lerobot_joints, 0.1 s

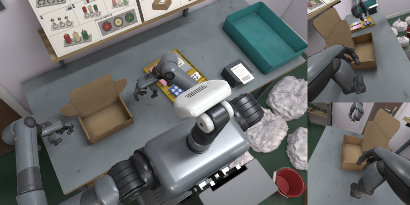R joints 11 21 -24 127 54 -92 -8, 418 -33 155, -23 12 -97, 44 90 1, 37, tips 17 13 119, 27 85 123, 6 48 97, -13 40 66. L joints -4 74 1 106 112 -80 -51, 420 371 151, -23 -11 -97, -40 92 -1, 16, tips 17 -23 107, 26 -69 109, 6 -44 74, -13 -40 67. Torso joints 657. Base. Camera -56 227 1189, 37 -24 -90, -50 -87 3
{"right_j1.pos": 10.8, "right_j2.pos": 21.4, "right_j3.pos": -23.7, "right_j4.pos": 127.2, "right_j5.pos": 54.0, "right_j6.pos": -91.9, "right_j7.pos": -8.4, "right_grip.pos": 38, "right_thumb_x.pos": 16.6, "right_thumb_y.pos": 13.0, "right_thumb_z.pos": 118.9, "right_index_x.pos": 27.1, "right_index_y.pos": 84.6, "right_index_z.pos": 122.8, "right_middle_x.pos": 5.6, "right_middle_y.pos": 48.1, "right_middle_z.pos": 96.8, "right_ring_x.pos": -13.1, "right_ring_y.pos": 40.2, "right_ring_z.pos": 66.4, "left_j1.pos": -4.2, "left_j2.pos": 73.7, "left_j3.pos": 1.4, "left_j4.pos": 106.0, "left_j5.pos": 111.9, "left_j6.pos": -79.6, "left_j7.pos": -50.8, "left_grip.pos": 17, "left_thumb_x.pos": 17.1, "left_thumb_y.pos": -23.5, "left_thumb_z.pos": 107.4, "left_index_x.pos": 26.0, "left_index_y.pos": -68.9, "left_index_z.pos": 108.8, "left_middle_x.pos": 5.6, "left_middle_y.pos": -43.6, "left_middle_z.pos": 74.4, "left_ring_x.pos": -13.1, "left_ring_y.pos": -40.0, "left_ring_z.pos": 66.5, "t1.pos": 657.3, "forward.pos": 0.0, "left.pos": 0.0, "turn_left.pos": 0.0}

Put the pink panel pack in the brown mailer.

{"right_j1.pos": 10.8, "right_j2.pos": 21.4, "right_j3.pos": -23.7, "right_j4.pos": 127.2, "right_j5.pos": 53.9, "right_j6.pos": -91.9, "right_j7.pos": -8.5, "right_grip.pos": 99, "right_thumb_x.pos": 17.6, "right_thumb_y.pos": -12.0, "right_thumb_z.pos": 121.9, "right_index_x.pos": 29.3, "right_index_y.pos": 105.2, "right_index_z.pos": 123.4, "right_middle_x.pos": 5.6, "right_middle_y.pos": 101.1, "right_middle_z.pos": 124.8, "right_ring_x.pos": -13.4, "right_ring_y.pos": 40.7, "right_ring_z.pos": 65.9, "left_j1.pos": -4.2, "left_j2.pos": 73.7, "left_j3.pos": 1.4, "left_j4.pos": 106.0, "left_j5.pos": 111.9, "left_j6.pos": -79.5, "left_j7.pos": -50.8, "left_grip.pos": 17, "left_thumb_x.pos": 17.0, "left_thumb_y.pos": -23.5, "left_thumb_z.pos": 107.4, "left_index_x.pos": 25.3, "left_index_y.pos": -68.2, "left_index_z.pos": 108.2, "left_middle_x.pos": 5.6, "left_middle_y.pos": -43.1, "left_middle_z.pos": 74.4, "left_ring_x.pos": -13.2, "left_ring_y.pos": -39.9, "left_ring_z.pos": 66.6, "t1.pos": 657.3, "forward.pos": 0.0, "left.pos": 0.0, "turn_left.pos": 0.0}
